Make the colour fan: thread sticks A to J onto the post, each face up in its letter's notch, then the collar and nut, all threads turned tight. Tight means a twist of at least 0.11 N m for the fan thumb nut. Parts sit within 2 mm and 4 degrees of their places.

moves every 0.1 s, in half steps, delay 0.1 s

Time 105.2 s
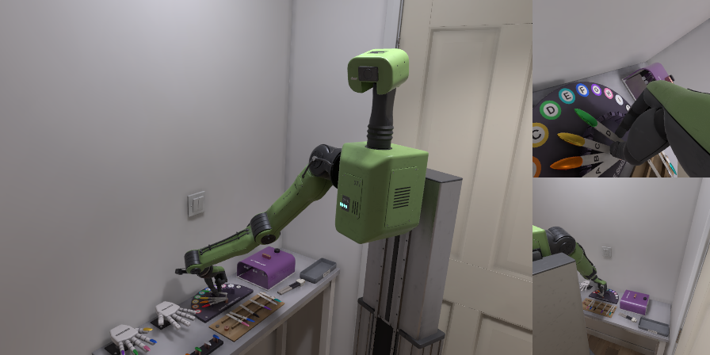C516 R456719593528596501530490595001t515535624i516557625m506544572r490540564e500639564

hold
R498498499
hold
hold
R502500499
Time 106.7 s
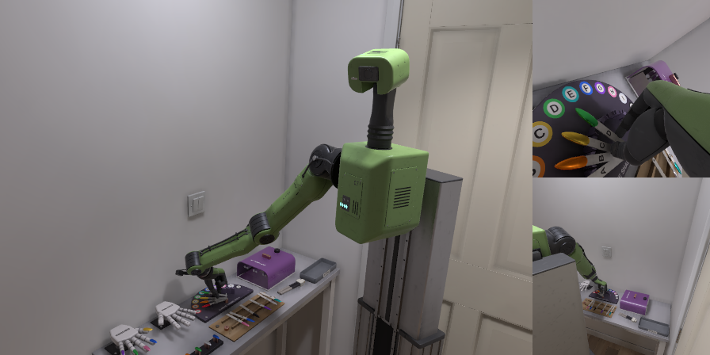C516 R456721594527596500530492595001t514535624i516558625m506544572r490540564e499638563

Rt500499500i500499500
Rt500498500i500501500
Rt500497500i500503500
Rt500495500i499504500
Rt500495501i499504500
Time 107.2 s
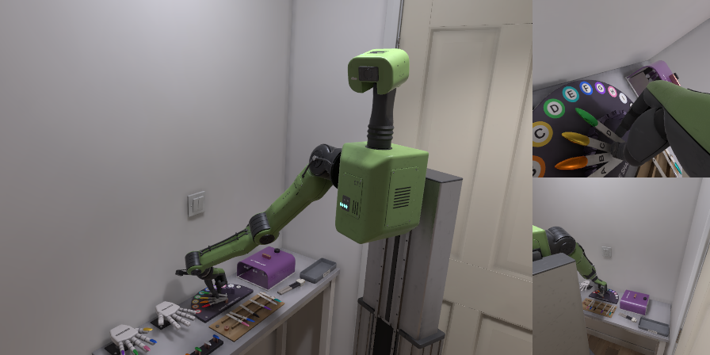C516 R456721594527596500530492595002t514535624i516559625m506544572r490540564e499638563

Rt500494501
Rt501497500i500503500m500500501r500500501
hold
hold
R500498500
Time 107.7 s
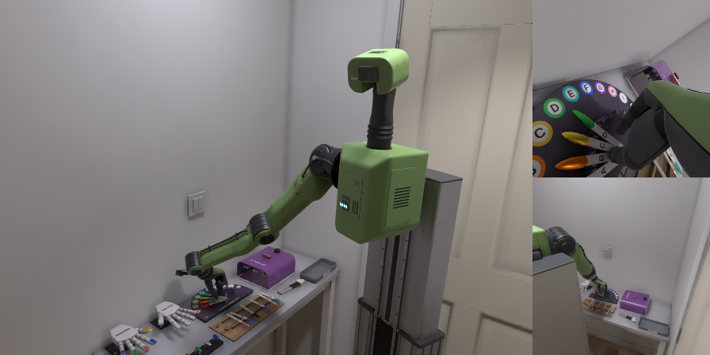C516 R456721594527596500530492595011t515528624i516564625m506544573r490540565e499638563

R500492500502500499500m500500501r500500501
R500484500i499501500
R500480500503500497500
R503476497503500497500
R507472494506500498500
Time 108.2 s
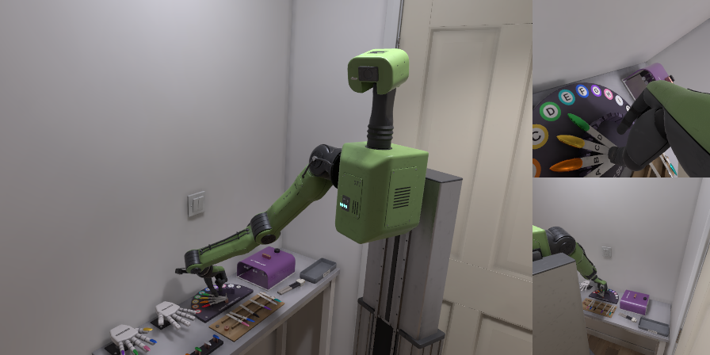C516 R456717593529596502530489595011t515528624i515565625m506544574r490540566e500639565

R510474493506500498500
R512480492505500496500
R510488493
hold
hold
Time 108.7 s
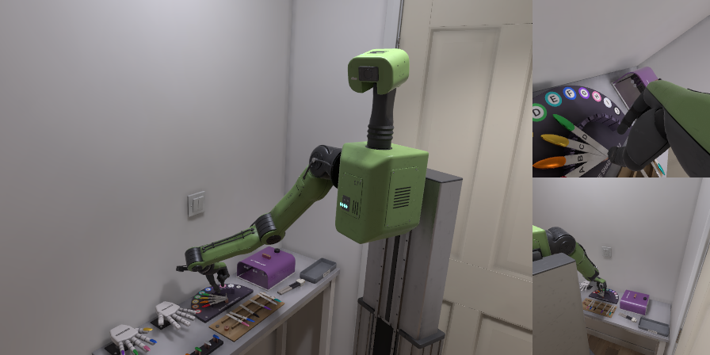C516 R458713592530595506529485594011t515528624i515565625m506544574r490540566e504640567

R502500499500500500500
hold
hold
R499494502498488501500t500504500i500496500
R496490507496474501500
R496490514495456504500
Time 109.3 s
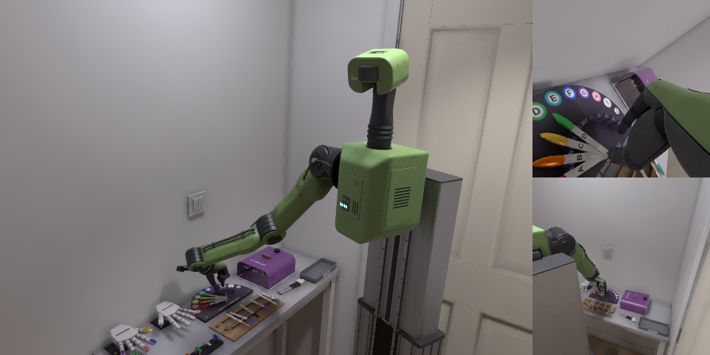C516 R458712592530595506526486595010t515529624i515564625m506544574r490540566e505640568

R498492515493440506500t500501500i500498499
R501496512492430509500i500498499m500499498r500500499
R505500509494428508500t500499500i500499500m500499500r499500500
R506502507493430506500t500499500i500499500m500500499r500500499
R510502505495430504500t500499500m500500499r500500499
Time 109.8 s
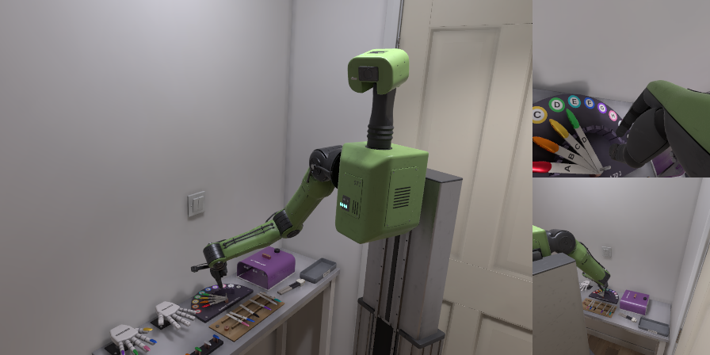C516 R458711596518597515469491595005t515532624i516559625m506543574r490540566e525638587

R513502502496430501500t500501500m500500498r500500498
R517502501496430499500t500501500
R521502500495430497500
R523500500496430495500
R525500499496430493500
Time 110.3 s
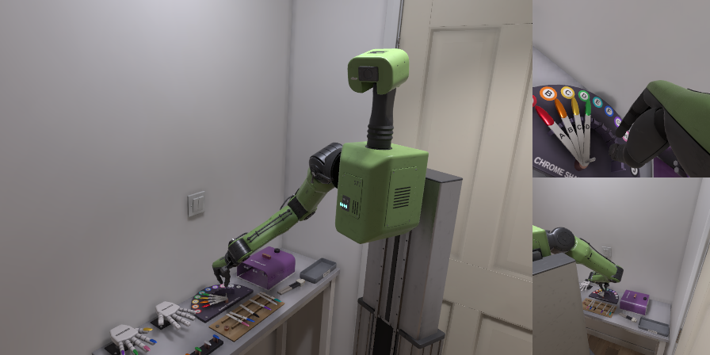C516 R461711597508598519422495562004t515532624i516559625m506543572r490540564e535628601

R526502497495430491500
R530502495495430491500m500500499
R534502494493430490500
R538500495490430488500
R543500496488432489500
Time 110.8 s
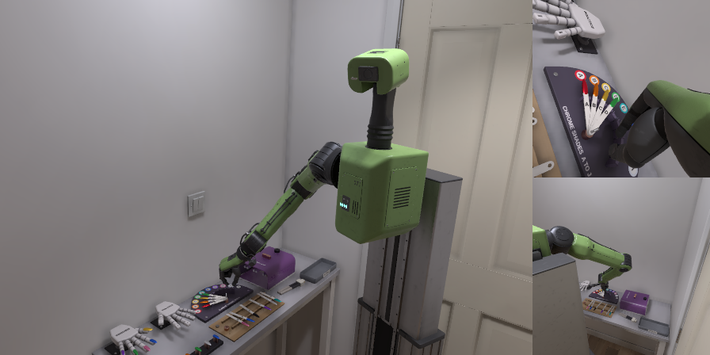C516 R469711596504598519400504497004t515532624i516558625m506544571r490540564e536607614

R547500497486434489500
R551498498483438490500
R560496499479442492500
R570494505477448494500
R582498511477454498500
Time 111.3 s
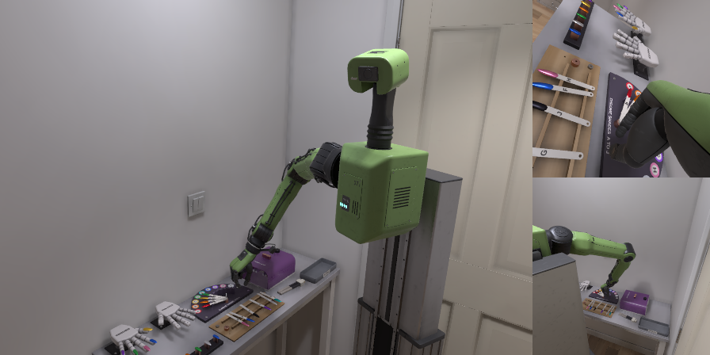C516 R483711596504600507419507442004t515532624i516558625m506544571r490540564e534598617

R591504519476462505500
R589522528488476516500
R576542532501488525500
R548544523509496522500
R522536512509498516500
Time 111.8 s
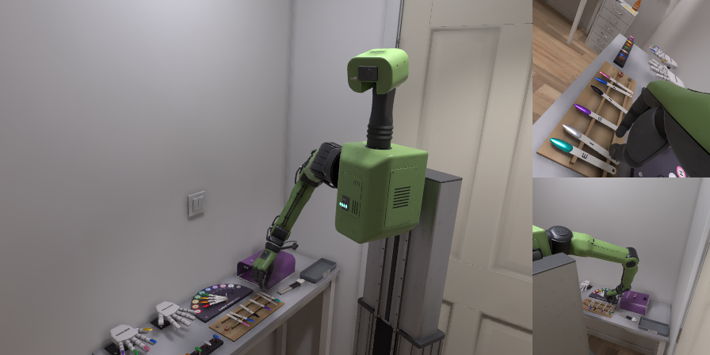C516 R503717602492600497435493424004t515532624i516558625m506544571r490540564e550606615

R504520505506500507500
hold
hold
hold
R503508503503500503500
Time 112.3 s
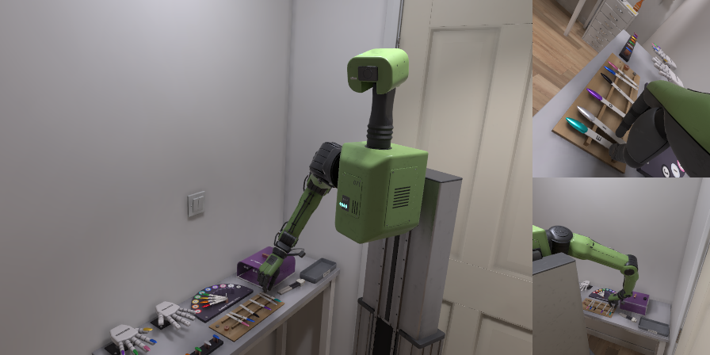C516 R504720603487599501436492424004t515532624i516558625m506544571r490540564e553609614

R506516507504502505500
R505520503504502505500
R504516501504502505500
R502512499503500503500
R500508500
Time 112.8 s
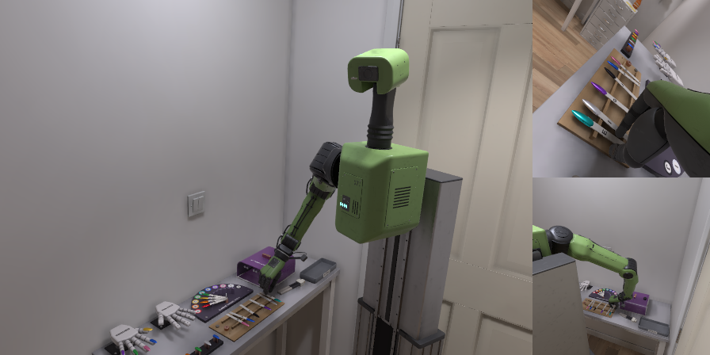C516 R505724604483598504435492424004t515532624i516558625m506544571r490540564e555613611

R498506499501500502500
R497504497
R499504496
R499504496502502501500
R499504496
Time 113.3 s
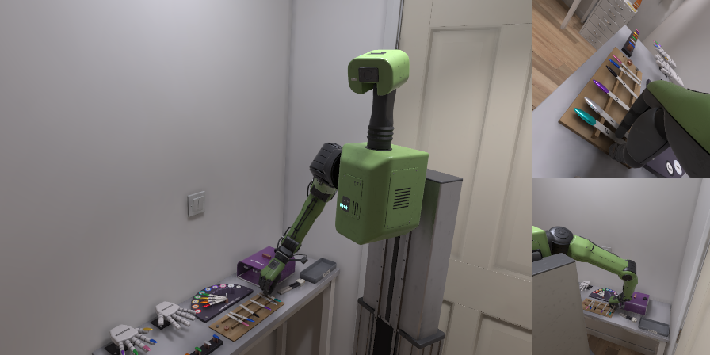C516 R505725604481598505435491424003t515532624i516557624m506544571r490540564e556615611

R499504498502500501500
hold
R500500500
hold
hold
